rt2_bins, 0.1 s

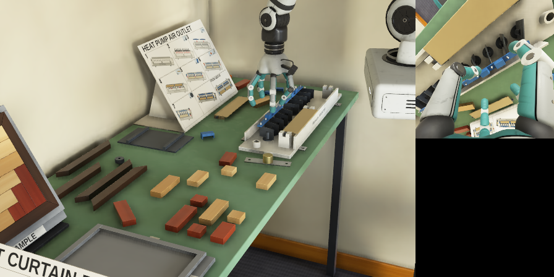R 417 -245 97, -1 1 -100, 96 -26 -2, 87, tips 0 -24 147, 74 -24 147, 39 52 147, -39 53 147, -69 -22 147. Base. Camera 284 1420 688, 19 -90 -40, -98 -19 -3

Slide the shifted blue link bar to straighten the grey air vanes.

0 129 128 126 128 128 128 113 128 128 128 128 128 128 128 128 128 128 128 128 128 128 128 128 128 128
